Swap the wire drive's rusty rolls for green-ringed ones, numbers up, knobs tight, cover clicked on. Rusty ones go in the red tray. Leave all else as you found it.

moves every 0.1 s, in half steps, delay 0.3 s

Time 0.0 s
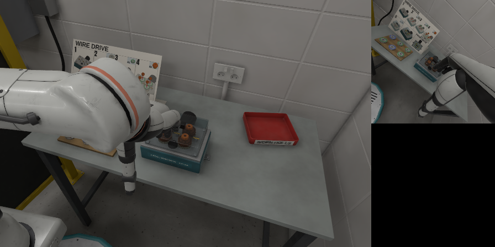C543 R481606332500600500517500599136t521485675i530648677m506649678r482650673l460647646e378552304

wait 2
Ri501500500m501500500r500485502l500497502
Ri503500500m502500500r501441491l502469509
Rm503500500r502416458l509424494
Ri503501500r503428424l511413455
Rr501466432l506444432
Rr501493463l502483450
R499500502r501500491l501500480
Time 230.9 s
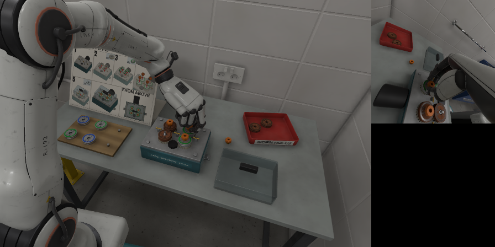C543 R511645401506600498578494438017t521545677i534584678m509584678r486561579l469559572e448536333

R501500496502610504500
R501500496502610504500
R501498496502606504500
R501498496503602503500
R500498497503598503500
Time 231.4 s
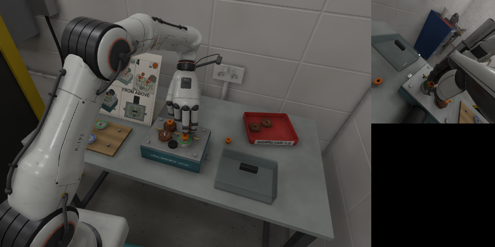C543 R511646401501600494484494401017t521545677i534583678m509584678r486561579l469559572e464553351

R498498496503594503500
R500498497505570504500
R500496497506530502500
hold
R498498499504500501500
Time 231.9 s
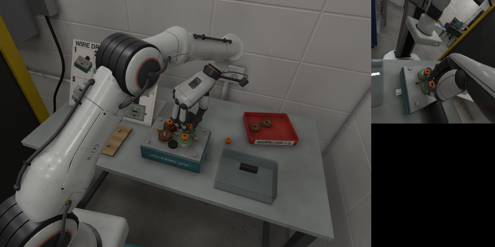C543 R511646401496600495410494457017t520545677i534583678m508584678r486561579l469559572e477557346

hold
Rt504514496i499494497m500496498
R498496499t502507498i499497499m500498499
R498496499500496500500t499500500i499500500m500499500
R498490499500474500500t499499500i500501500m500501500
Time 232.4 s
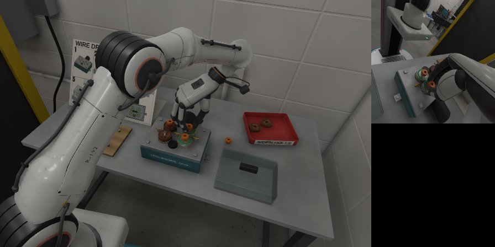C543 R511646401495600498405494470017t520545676i534583678m508584678r486561579l469559572e478555343

R498484499500444500500t500498500i500501500m500502500
R497486500500422500500t500498500i500502500
R497494500500412500500t500497500i500503500m500503500
R496498502498402499500t501497500i500506500m500505500r500499502l500499502
R496498499497396497500t501499500i500505500r500497509l501497507
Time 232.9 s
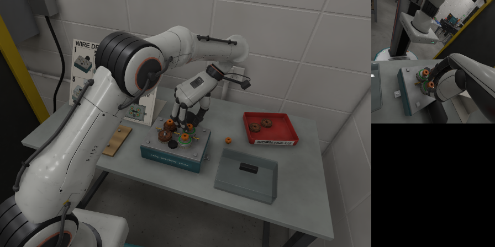C543 R511644401495600498414494450021t520543677i534585678m508586678r486561579l469559572e477557346

R496498499497390497500r500498506l501498505
R497498500497388497500t501501500r500496506l501498508
R497496500497388497500r500497505l501499506
R497496497498388499500l501499506
R497496497500392497500r500500503
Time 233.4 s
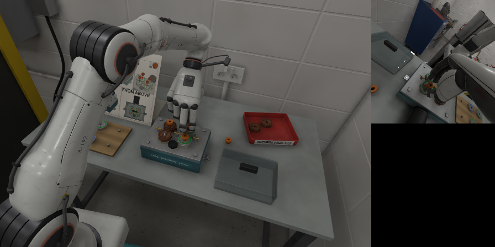C543 R511643401499600495489495401029t521541677i533591678m509592678r486559586l469557578e464552350

R497496497501394498500r500501502
R497496497501400498500r500501502
R497498497501402498500r500501502
R497498497501406498500
R497496497503412500500
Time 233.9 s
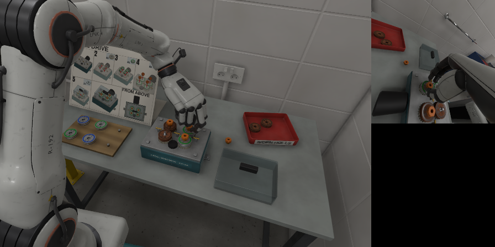C543 R511643401504600496580494441029t521541677i533591678m508592678r486556592l470556584e448535331

R498496496503414500500
R498498496503420500500
R498498496504434501500
R498498499504448501500
R498498499503458500500
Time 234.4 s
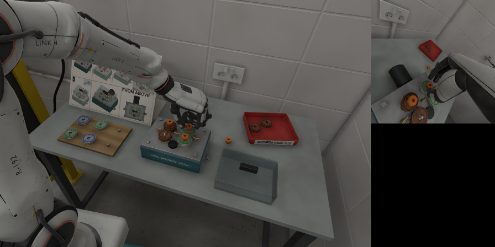C543 R511643401506600500597494525029t521541677i533591678m508592678r486557593l470556585e441527307

R501498498503466500500
R501496498503472500500
R501496498502476501500
R501498498502480501500
R501500498502482501500
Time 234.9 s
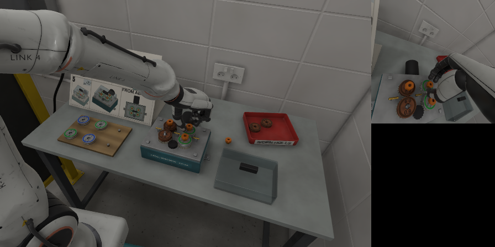C543 R510643401505600503574494567029t521541677i533591678m509592678r486557593l470556585e438526299

R501500498502482501500
R500498500502482501500
R500498500500482500500
R498498499500480500500
R500498500502476501500
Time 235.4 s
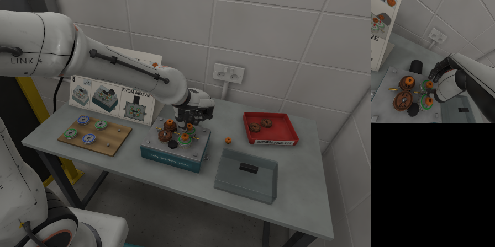C543 R510643400504600504559494581029t521541677i533591678m509592678r486557593l470556585e439526299

R500498500502472501500
R501500498500466500500
R501500498500460500500
R501498498502450501500
R501498498502442501500
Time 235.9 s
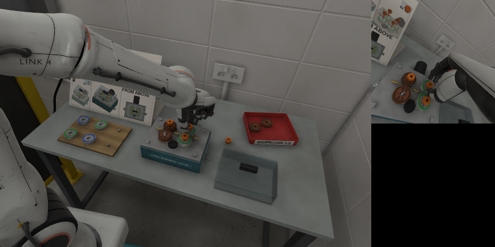C543 R510643401503600505540494592029t521541677i533591678m509592678r486557593l470556585e441527301

R501500498502430501500
R501500498500418503500
R501502498497410503500
R501502498497404503500
R501504498497402503500
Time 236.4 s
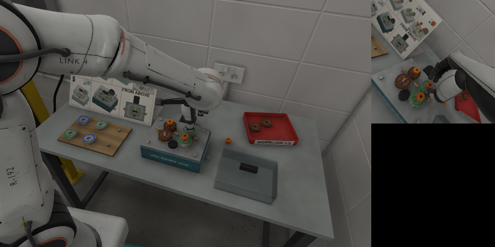C543 R510643401501600507489494599029t521541677i533591678m508592678r486557593l470556585e451529307

R501510498497398503500
R501518498495402503500
R501514498495436503500
R500506500495476503500
hold
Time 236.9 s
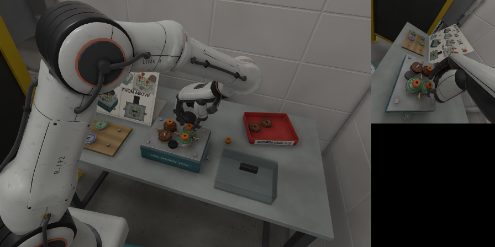C543 R510643401497600506415494552029t521541677i533591678m508592678r486557593l470556585e471540324

R498500496
Rt500502500i500498500m500498500
R500500497498500499500t500505500i500495500m500495500
Rt500505500
R498498499t500505500i500495500m500495500
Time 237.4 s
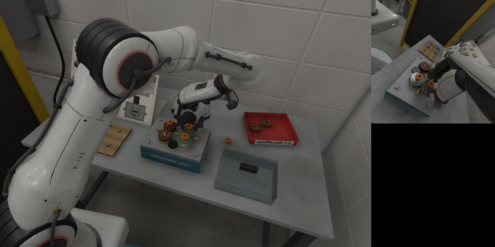C543 R511645401494600502404493526029t521541677i533591678m508592678r486557593l470556585e477546332

Rt500499500i500495500m500495500
Rt500499500i500494500m500495500
Rt500505499i500498499m500499499
Rt501512497i499498498m500498498r500501497l500500498
Rt501517496i499496498m500496497r500500496l501500496
